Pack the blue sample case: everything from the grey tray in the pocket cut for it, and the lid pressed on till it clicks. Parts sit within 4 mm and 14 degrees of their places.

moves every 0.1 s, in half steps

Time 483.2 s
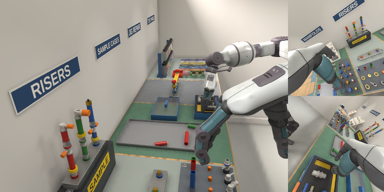C525 R582653549487599506460500408012t521535654i523582655m509554593e706591599 L541570334500600501600500492119t522514652i530370654m506370654e622593269

R411510407499510484500
R414514408499512484500
R421524415499512487500
R431538426498510489500e371470493
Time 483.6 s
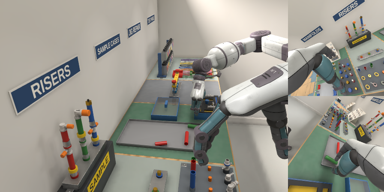C525 R565658531499600506453505412012t521535654i523582655m509554593e675581602 L541571334500600500600500492119t522514652i530370654m506370654e622593269

R448550445497508492500e404476491
R467550467500506496500
R486534485
hold
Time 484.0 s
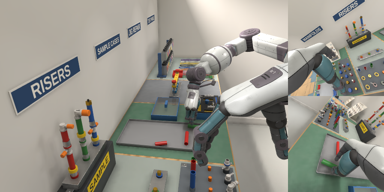C525 R558666524504600506450507413012t521535654i523582655m509554593e659578600 L540571334500600501600500492119t522514652i530370654m506370654e622593269

hold
hold
R514510489t500498500i499501500
R526522478t500497500i499502500
